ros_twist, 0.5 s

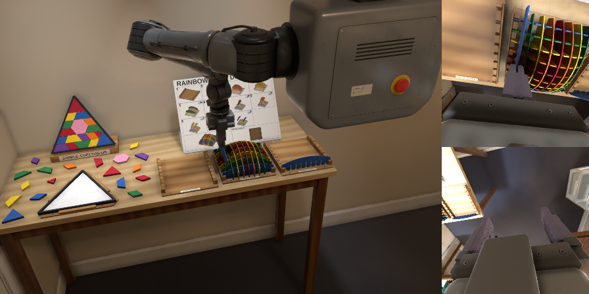R 465 -437 411, 0 0 -100, 0 -100 0, 94. L 401 254 107, 0 0 -100, -1 -100 0, 2. Base. Camera -777 506 840, 83 -18 -53, -23 -97 -4

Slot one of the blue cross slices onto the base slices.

right_twist: {linear: {x: 0.000, y: 0.000, z: 0.000}, angular: {x: 0.00, y: 0.00, z: 0.00}}
right_gripper: {position: 0.094}
left_twist: {linear: {x: 0.000, y: 0.000, z: -0.060}, angular: {x: 0.00, y: 0.00, z: 0.00}}
left_gripper: {position: 0.000}
cmd_vel: {linear: {x: 0.000, y: 0.000}, angular: {z: 0.000}}
